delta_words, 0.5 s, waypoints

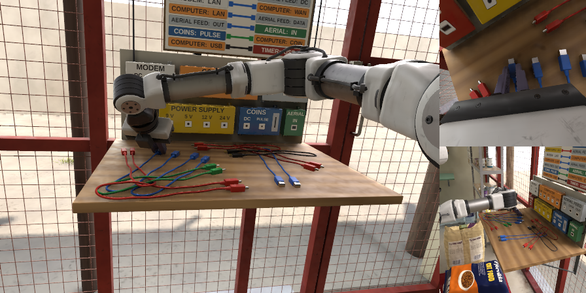R -152 215 738, 13 70 70, 99 -1 -17, 14. Base. Camera 231, 2 26 97, 100 -7 0

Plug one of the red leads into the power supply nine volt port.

R left 16 up 31 near 26 ccw 6 close 13 B500500500
